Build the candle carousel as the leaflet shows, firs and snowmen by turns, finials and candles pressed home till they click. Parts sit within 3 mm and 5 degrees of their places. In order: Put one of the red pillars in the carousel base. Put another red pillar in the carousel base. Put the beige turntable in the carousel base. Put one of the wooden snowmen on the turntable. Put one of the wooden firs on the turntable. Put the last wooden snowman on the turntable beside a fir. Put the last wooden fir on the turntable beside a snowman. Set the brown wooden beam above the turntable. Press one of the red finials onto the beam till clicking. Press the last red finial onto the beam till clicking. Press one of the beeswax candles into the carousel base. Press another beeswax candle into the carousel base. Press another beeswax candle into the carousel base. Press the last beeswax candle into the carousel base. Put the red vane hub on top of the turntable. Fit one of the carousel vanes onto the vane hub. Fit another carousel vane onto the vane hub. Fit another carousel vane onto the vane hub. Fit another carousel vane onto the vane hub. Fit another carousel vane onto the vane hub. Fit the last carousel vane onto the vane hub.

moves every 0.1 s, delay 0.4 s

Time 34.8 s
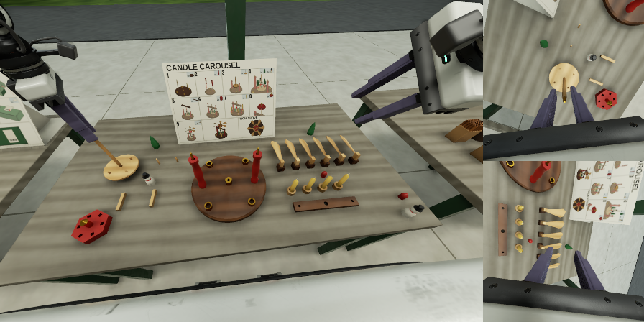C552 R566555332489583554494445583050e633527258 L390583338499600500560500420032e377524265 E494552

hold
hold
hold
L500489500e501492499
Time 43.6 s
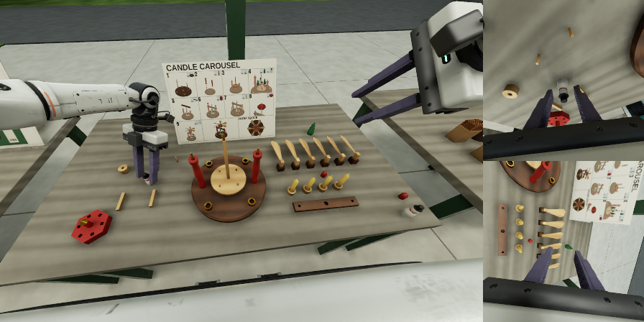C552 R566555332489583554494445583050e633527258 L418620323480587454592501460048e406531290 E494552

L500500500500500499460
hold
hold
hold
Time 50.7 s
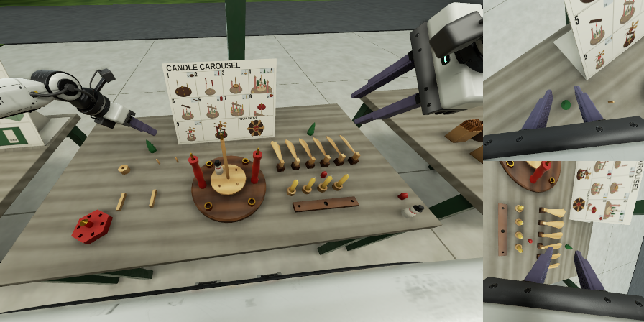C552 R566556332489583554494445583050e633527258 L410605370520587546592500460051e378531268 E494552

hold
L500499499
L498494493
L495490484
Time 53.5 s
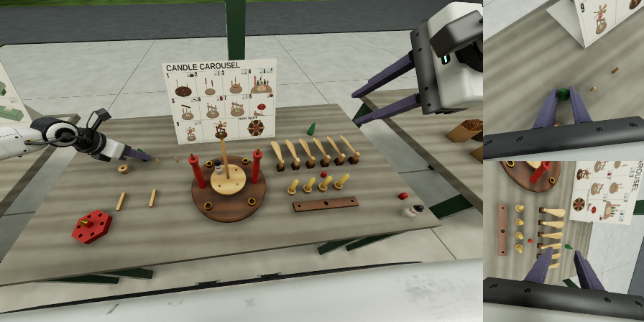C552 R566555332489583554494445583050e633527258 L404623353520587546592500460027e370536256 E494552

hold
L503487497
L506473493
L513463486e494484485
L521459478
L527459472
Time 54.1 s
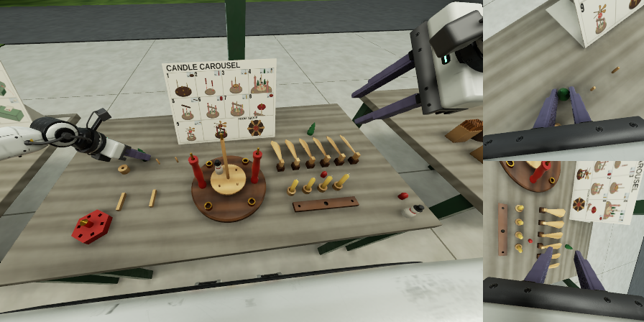C552 R566555332489583554494445583050e633527258 L404622353520587546592500460026e370536256 E494552

L530461471
L533464471
L536466472
L538466473
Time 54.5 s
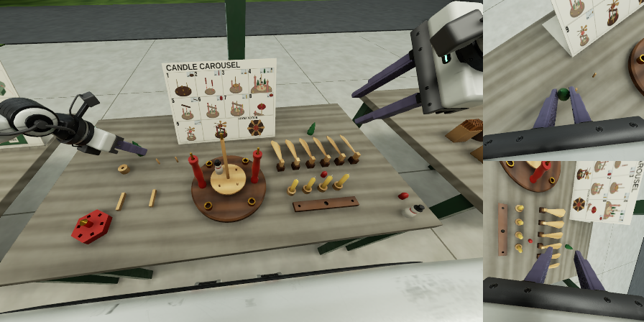C552 R566555332489583554494445583050e632527258 L411605345520586546592501460026e368530249 E494552

L541468474e504485506
L544471476e508480513
L546473478e512477519
L548476480e516476524
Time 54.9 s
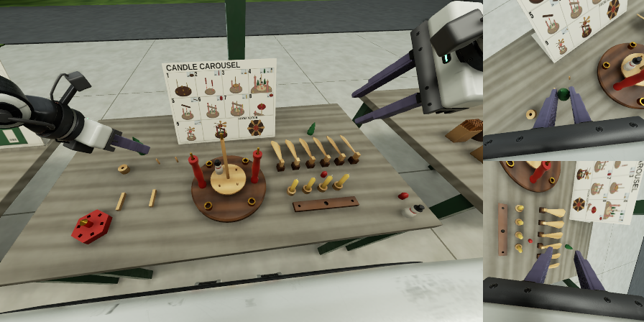C552 R566555332489583554494445583050e632527258 L426589333519586546592501460026e366526243 E494552

L550479483e521473529
L552486486e528472534
L554494488e535474537
L552507491e537481537
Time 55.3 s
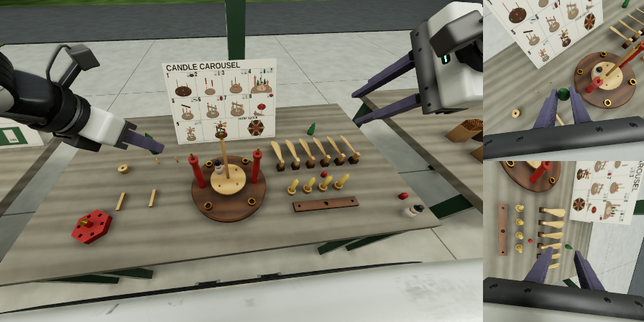C552 R566555332489583554494445583050e632527258 L446576322519587546592501460026e369518248 E494552

L545519495
L533534497
L521547499
L510552500e514524523
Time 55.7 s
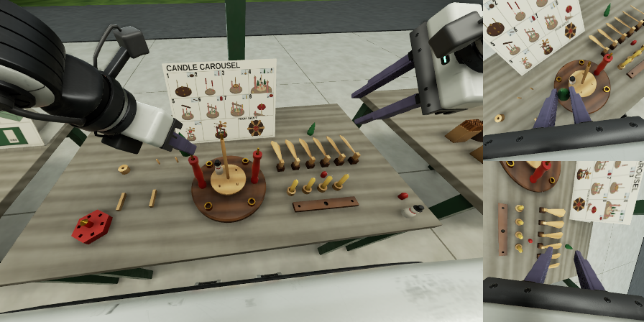C552 R566556332489583554494445583050e632527258 L469572316519587546592501460026e382506263 E494552

L503550499e508526517
L500539499e504525512
L499527500e501516507
L499513500e501508503
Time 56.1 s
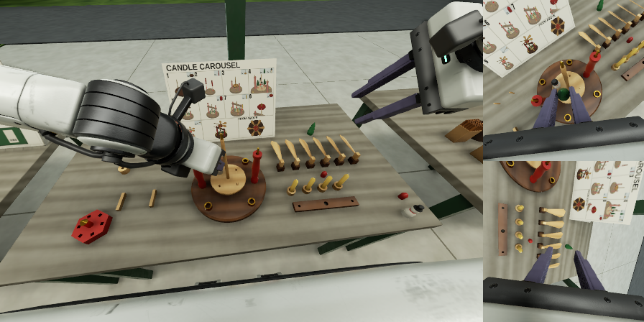C552 R566555332489583554494445583050e632527258 L482589315519587545592500460026e396507279 E494552

L500504500
hold
hold
hold
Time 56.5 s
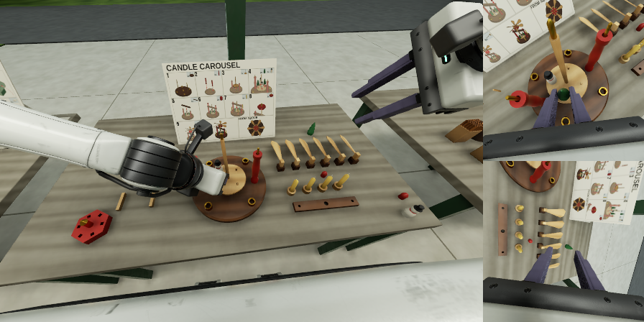C552 R566555332489583554494445583050e633527258 L483604315520587546592500460026e399517284 E494552

L499502500
L498504500
L499505500
L500505500
L500505500
L500505500
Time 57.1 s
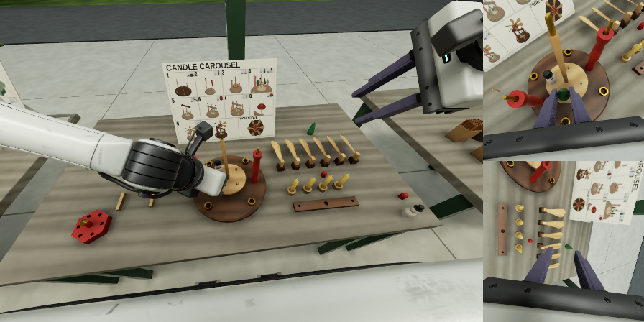C552 R566555332489583554494445583050e632527258 L482605315520587546592500460026e399518285 E494552

L500504500
L501504500
L501504499
L500504499
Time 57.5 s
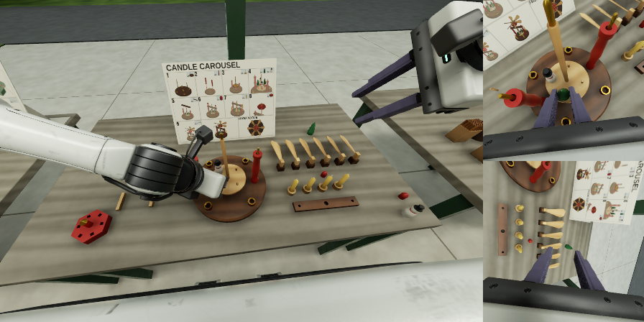C552 R566555332489583554494445583050e632527258 L482607315520587546592500460026e399520285 E494552

hold
hold
hold
R507500496498501503497 L501500500500500500513
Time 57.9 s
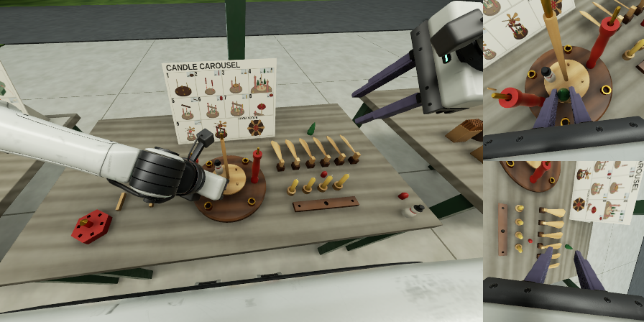C552 R566555332489583554494445583050e632527258 L482609315520587546592500460026e400521286 E494552

R516502490496502506497 L500498500
R528511484493502509500 L500486500
R537521480490503512500 L500473500e497479493
R542528476489503513500 L501465500e496472490
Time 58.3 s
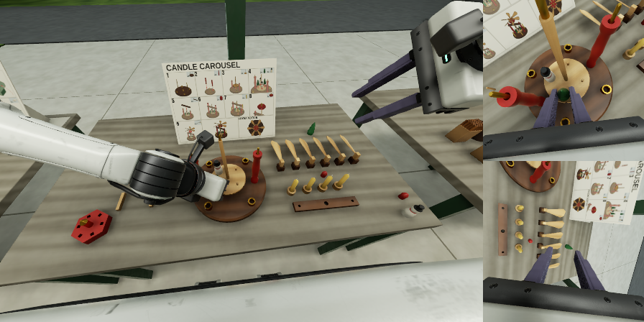C552 R566555332489583554494445583050e632527258 L482609314520587546592500460026e400522286 E494552

R543532475489502513500 L501460500500500500506e495473488
R543534475489502513500 L500456500e493473485
R542535476489501512500 L499455500
R542536476489500512500 L493463499498500501500
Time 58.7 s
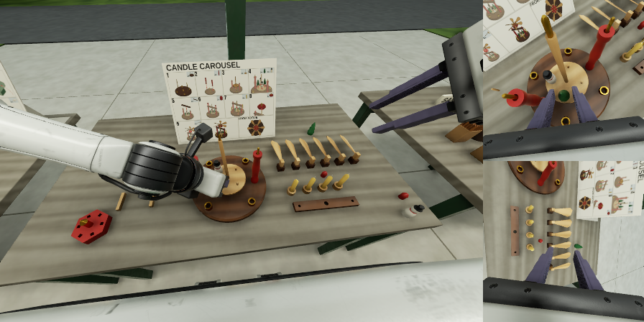C552 R578560325479586546504454589047e637534243 L482603314520587546592500460039e399517284 E494552

R542536476489500511500e497506484 L485473498496500502500
R541536476490499510500e498506492 L470483495493500503500
R539537477491499510500 L456491492490500504500
R537537478491499510500 L447499490489500505500
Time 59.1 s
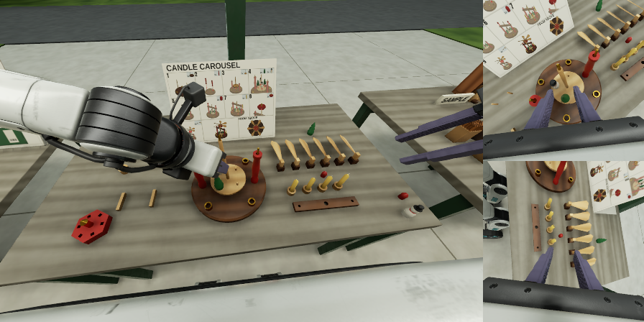C552 R597575314462587532514471595047e636542223 L482584314520587546592500460045e397506278 E494552

R534537481492498509500 L444505490488500506500
R526532486494498507500 L444510489488500506500e476514473
R517524491497499504500 L444513489488500506500e479514474
R508513496 L444515489488500506500e482516477
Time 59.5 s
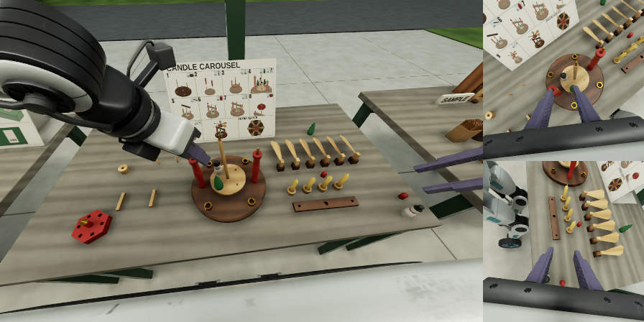C552 R615592304446582519517489598047e635544218 L470575312517592537591500460045e386504268 E494552

R502504499499500499500 L445518489488500506500e485516480
L448520490490499506500e488514482
L454522491491499505500
L466521494493500504500
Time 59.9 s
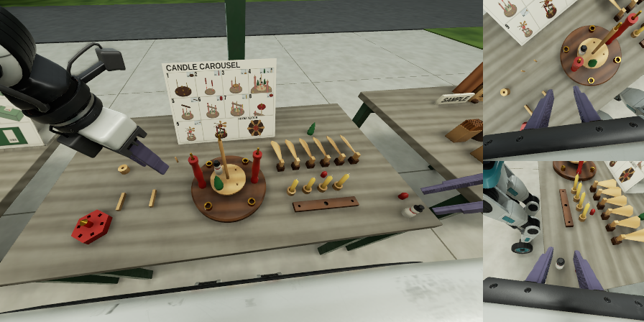C552 R626605297436576510515499599047e636542224 L445579307509598520591499459045e374511255 E494552

L480518497496500503500
L491510498498500502500
L497503500
hold
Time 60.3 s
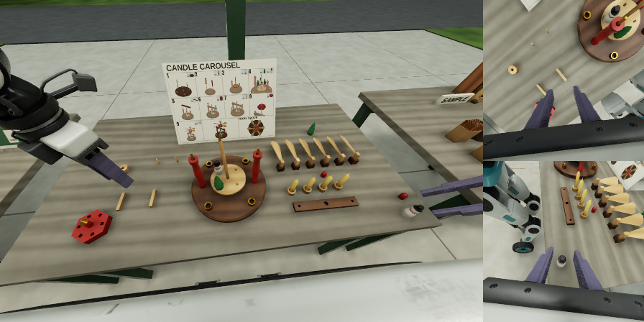C552 R627606297436576509515500599047e637542224 L422587302503600504591499460045e368519246 E494552

hold
R499511500
R499523500
R499529501
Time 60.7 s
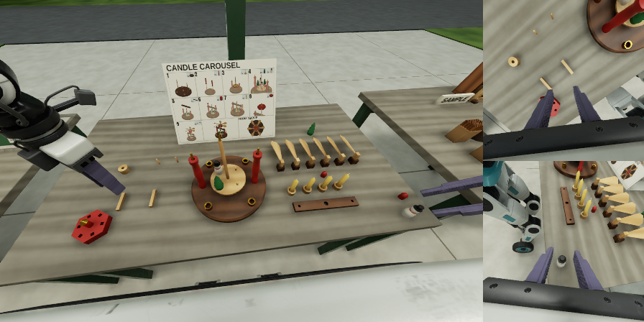C552 R627606297436577509515500599047e637542224 L417592302500600500591499459045e367521245 E494552

R500530501
R500524500e500502507
R500517500500500500460
R501509501501500500460
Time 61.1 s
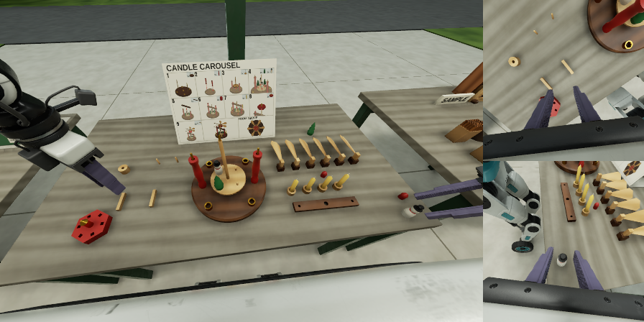C552 R627613297436577509515500599047e637542225 L417592302500600500591500459045e367521245 E494552

R500503500500500500460 L500500500
R500501499500500499500
R500500500500500499460
R500500500500500500475
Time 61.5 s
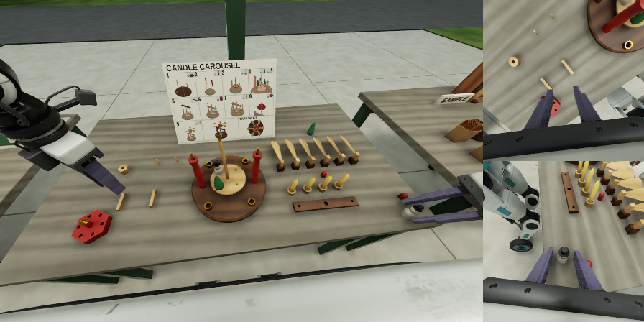C552 R627623297436576509514500599047e637542230 L417592302500600500591500459045e367521245 E494552

R500500500
hold
hold
R496491501
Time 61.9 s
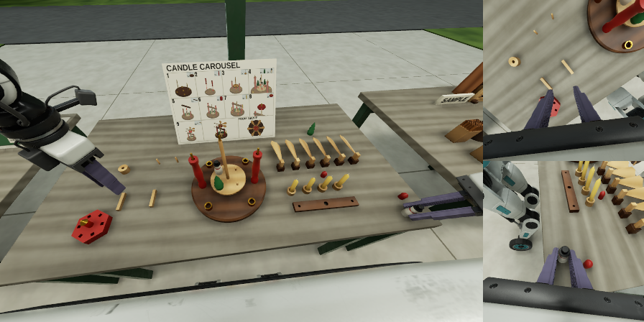C552 R627623297437577509515500599024e637542230 L417592302500600500591500459045e367521245 E494552

R490481501500501500500
R476474503
R462471505500502500500
R453470506500503500500e497503480
R449471507500503501500e497505485
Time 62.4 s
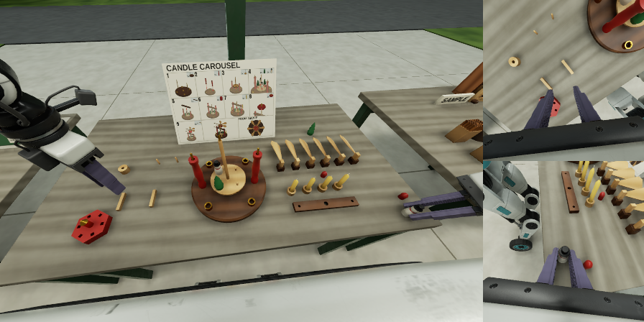C552 R626622297436577509514500599024e637542229 L417592302500600500591500459045e367521245 E494552

R447472508500503502500e498504491
R446473508500503502500
R446474507500503501500
R445475508500503501500
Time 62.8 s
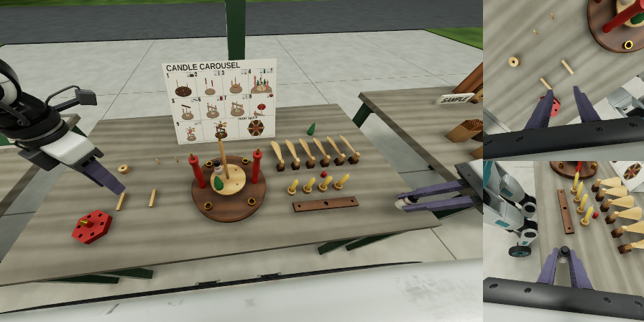C552 R611609299438577512518500598024e636542219 L417592302500600500591500459045e367521245 E494552

R445476508500503501500
R445477508500503501500e503499520
R444478508500503501500
R443479508500504501500
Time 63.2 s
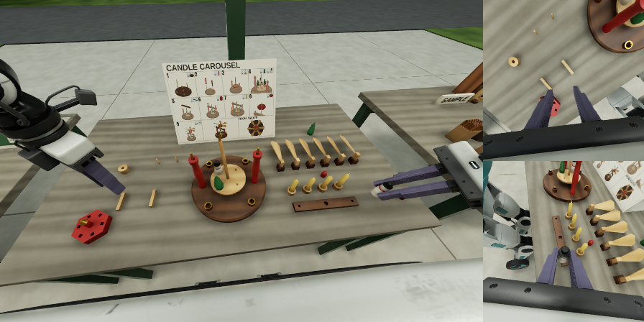C552 R587597302438577515523500597024e635543218 L417592302500600500591500460045e367521245 E494552

R443481508500504501500
R443482508500503501500
R443484509500503501500
R442487509500504501500
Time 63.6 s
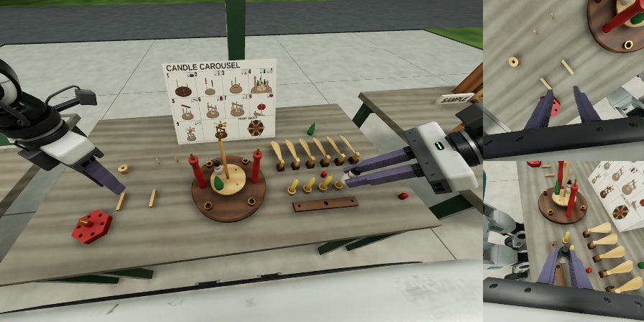C552 R562587306439577518527500596024e637541227 L417592302500600500591500459045e367521245 E494552

R441490509500504501500e478479562
R441493509501504501500e471476561
R441500510501504501500
R443509510500504501500
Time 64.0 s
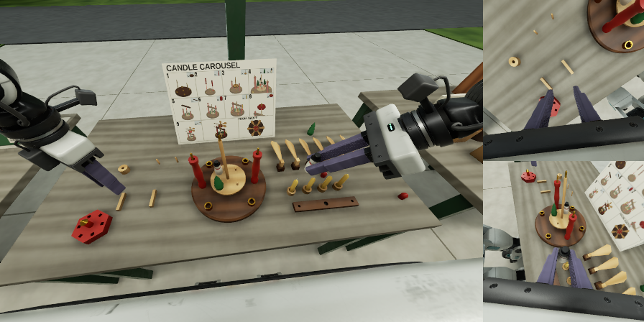C552 R537579309440577520532500595024e636534249 L417592302500600500591500459045e367521245 E494552

R454522508500503501500
R467534506500502501500
R483546504e482519520
R495552503500501500500e491525511
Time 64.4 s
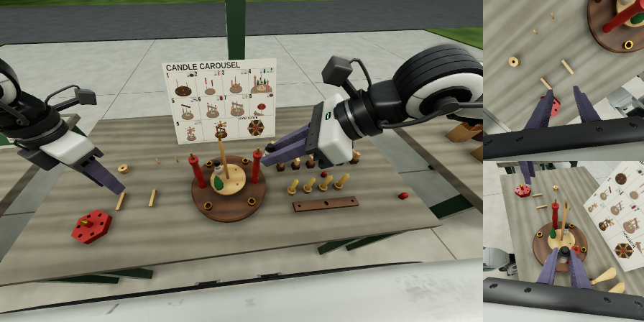C552 R510576313441577524537499593024e623524276 L417592302500600500591500459045e367521245 E494552

R500544502e495525506
R501530501e498518503
R502516501e499508501
hold
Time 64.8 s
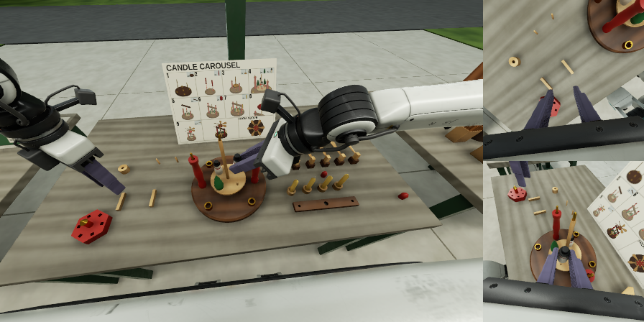C552 R495590315441577525540500592024e609527292 L417592302500600500591500459045e368521245 E494552

hold
R500500500
hold
R499502500501500500500
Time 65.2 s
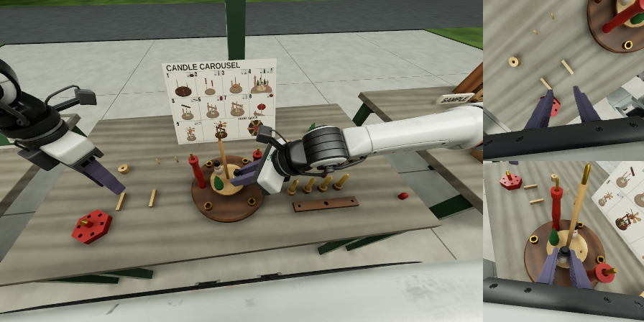C552 R495604315441576526540500592024e608535294 L417592302500600500591500459045e367521245 E494552

R498503499
R499504499
R500505500
R500505501
R500505500
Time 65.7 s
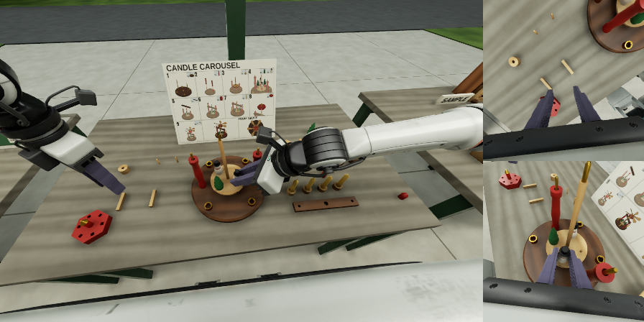C552 R495605315441576526540500592024e607536294 L417592302500600500591500459045e367521245 E494552

R500505500
R501505500
R501505500
R501504500
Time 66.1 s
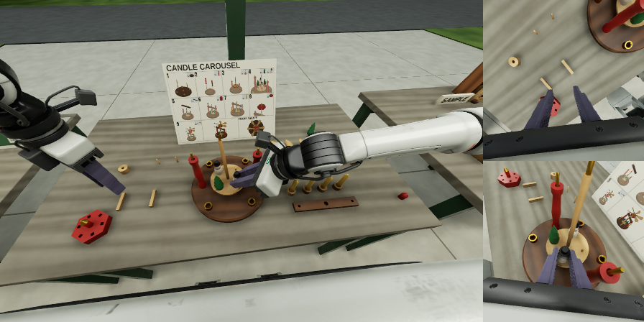C552 R494607315441576526540499592024e607537294 L417592302500600500591500460045e367521245 E494552

R501502500
hold
hold
R500501500500500500512
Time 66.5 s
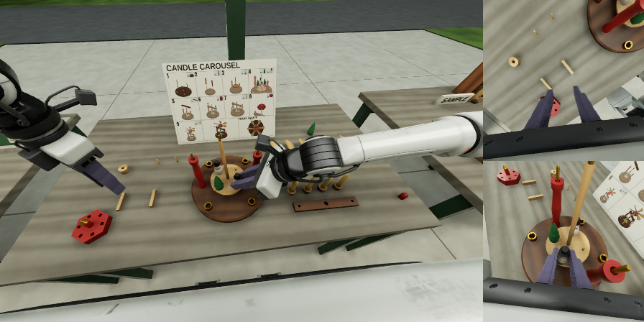C552 R494609315441576526540499592024e607539294 L417592302500600500591500459045e367521245 E494552

hold
R500500500
hold
hold
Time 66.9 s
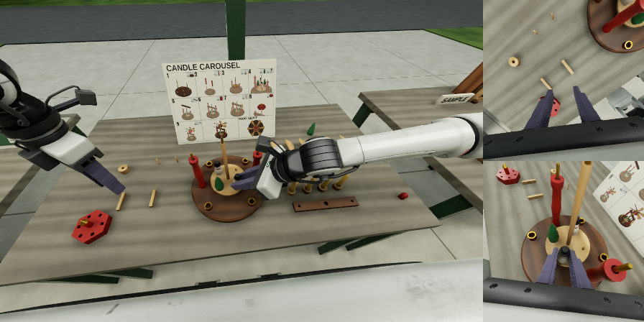C552 R495610315441576526540499592024e607539294 L417592302500600500591500459045e367521245 E494552

hold
R500497500
R500485500
R500471500e502479499 Le500501500
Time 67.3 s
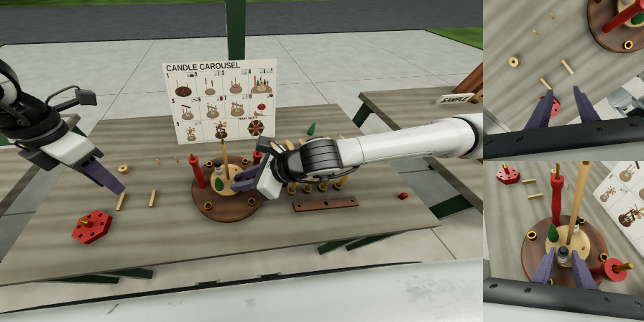C552 R495610315441576526540499592036e607539294 L417592302500600500591500459045e367521245 E494552

R500461501
R502455502500500500515
R509451508499501499500
R517451515
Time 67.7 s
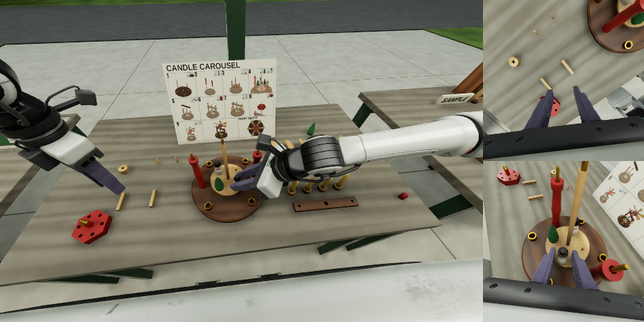C552 R495607315441576526540499592036e608538294 L417592302500600500591500459045e367521245 E494552

R527460525499502498500
R536473533498503498500e516492481
R541485538498504498500e516499482
R544495540498504497500e512504487
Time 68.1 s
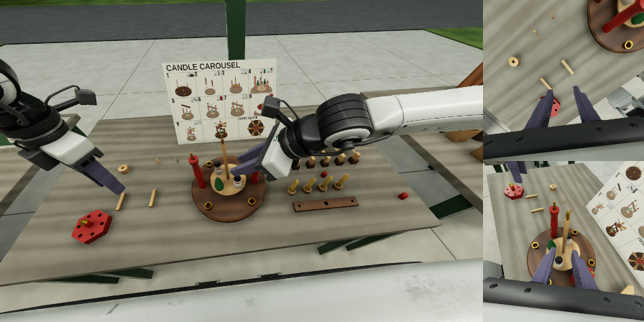C552 R497587317442577527541499591036e610526291 L417592302500600500591500459045e367521245 E494552

R544502540498504497500e510507490
R544507540499504497500e507506493
R544512540499504497500
R544515540499504497500
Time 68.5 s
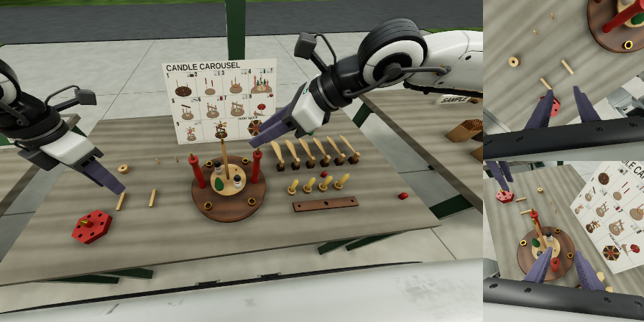C552 R512574331445579527545500589051e618522282 L417592302500600500591500460045e367521245 E494552

R543517540499504497500
R542518539499504498500
R542521538499504498500
R542522539500504497500
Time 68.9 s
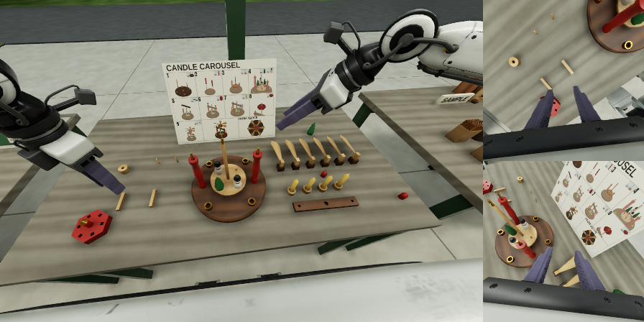C552 R531576349450582528550501587051e621525279 L417592302500600500591500459045e367521245 E494552

R541524538500504497500
R540526537500505497500
R538528536500505498500
R535528533500504498500
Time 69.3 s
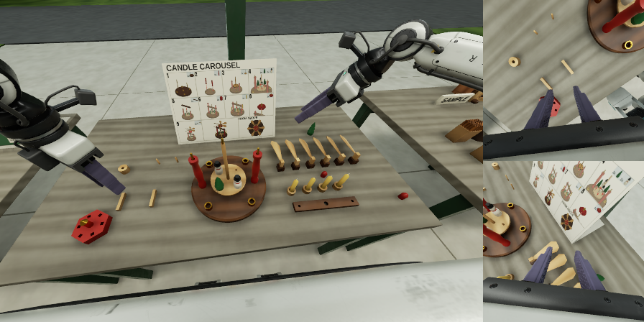C552 R551585366454584529555502584051e619529282 L417592302500600500591500459045e367521245 E494552

R526526525500503498500
R516520516
R508511508500501499500
R503503503500501499500
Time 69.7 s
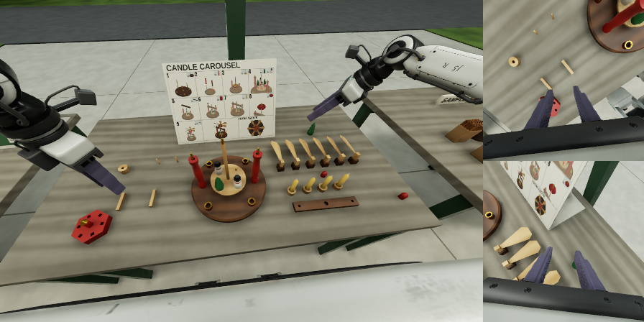C552 R568596383458586530560501580051e613534289 L417592302500600500591500460045e367521245 E494552

R500500501
hold
R500502500
R499511500
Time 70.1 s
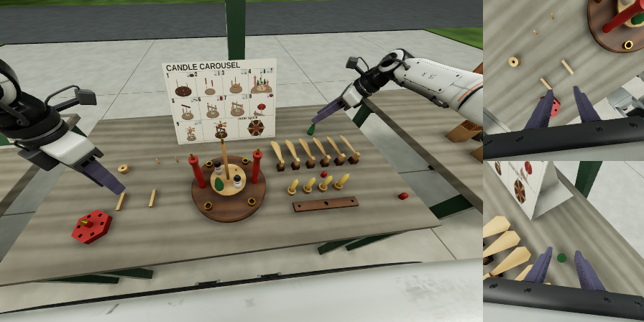C552 R577605390460587530562501579051e606539295 L417592302500600500591500459045e367521245 E494552

R498523500
R499531501e495511501
R500532501
R500526500
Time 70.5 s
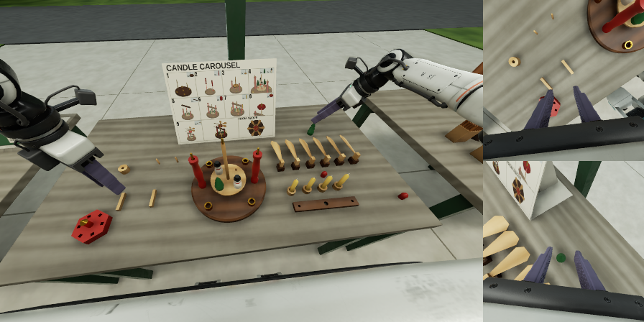C552 R577605390461587531562500578051e606539295 L417592302500600500591500459045e367521245 E494552

R500518500501500500460
R500510500501500500460
R500504500500500500460
R500501500500500500463
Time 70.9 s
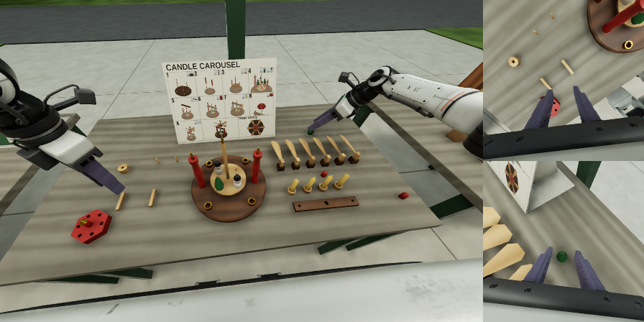C552 R576617390461587531562500578051e604543296 L417592302500600500591500459045e367521245 E494552

hold
hold
hold
hold
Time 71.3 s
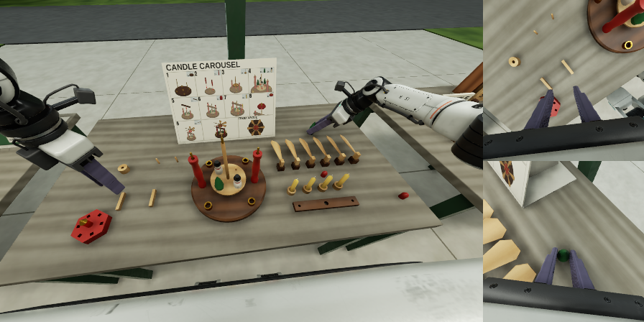C552 R576622391461586532562500578027e603546296 L417592302500600500591500460045e367521245 E494552

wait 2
R497491499500499500500
R492482498500496500500
R480479494500490500500
R467480490500484500500
R457482486499479500500
R450482482499475500500
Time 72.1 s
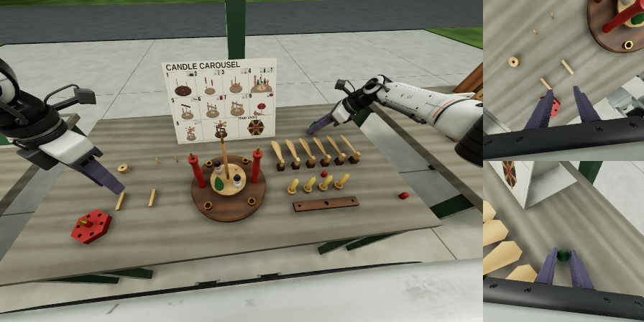C552 R575620390460586531561499579027e604545296 L417592302500600500591500459045e367521245 E494552

R448484477500473500500
R448486475500472500500
R450488472500472501500
R451489470499472501500
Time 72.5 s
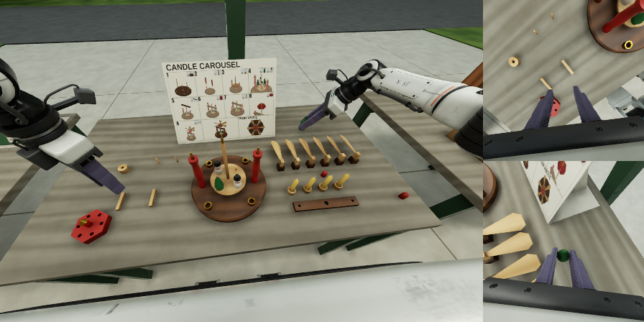C552 R560611385454587519537500593027e601542298 L417592302500600500591500459045e367521245 E494552

R453490467500471500500e477493511
R454490465500471500500
R457491463499471500500
R459493461499471500500
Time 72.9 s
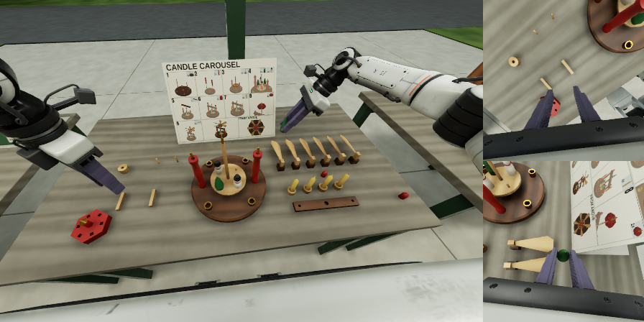C552 R537605373450587498495499600027e594540302 L417592302500600500591500459045e368521245 E494552

R461495459500472501500
R463495458500472501500
R466497458500473500500
R469499459499474500500
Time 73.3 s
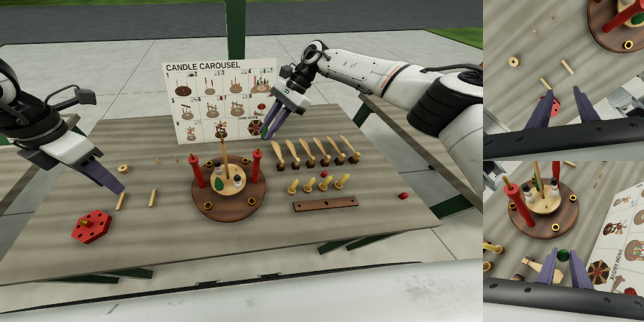C552 R517601357456587476452500588027e583538307 L417592302500600500591500459045e367521245 E494552

R476502464499479500500
R482505472500484500500
R490509484500491500500
R496512493499496500500
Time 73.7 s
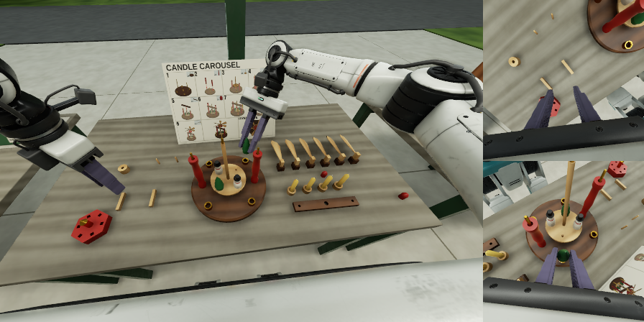C552 R501600338470587460420500559027e573537309 L417592302500600500591500459045e367521245 E494552

R499509498
hold
hold
hold
